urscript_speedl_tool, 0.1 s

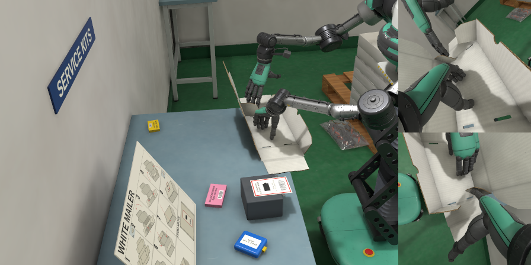R 225 894 1636, 34 88 34, -62 48 -62, 96, tips 17 -31 114, 29 142 99, 3 154 102, -18 145 97, -38 123 85. L 199 962 1438, -8 100 -1, 21 0 -98, 64, tips 14 -9 124, 20 -91 125, 4 -84 125, -13 -87 121, -28 -89 109. Base. Camera 1830, -4 55 83, 100 7 0

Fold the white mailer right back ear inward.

speedl(in_tool([0.112, 0.104, -0.009, 0.02, 0.25, 0.50]), a=5) # right
rq_move(0) # right
set_thumb([0.000, 0.000, 0.000]) # right
set_index([-0.007, 0.013, -0.015]) # right
set_middle([0.006, 0.013, -0.018]) # right
set_ring([0.000, 0.000, 0.000]) # right
set_little([0.000, 0.000, 0.000]) # right
speedl(in_tool([0.000, 0.000, 0.000, 0.00, 0.00, 0.00]), a=5) # left
rq_move(94) # left
set_thumb([0.000, 0.009, -0.001]) # left
set_index([0.000, 0.000, 0.000]) # left
set_middle([0.000, -0.011, 0.000]) # left
set_ring([0.000, 0.000, 0.000]) # left
set_little([0.000, 0.000, 0.000]) # left
set_base([0.000, 0.000, 0.00])
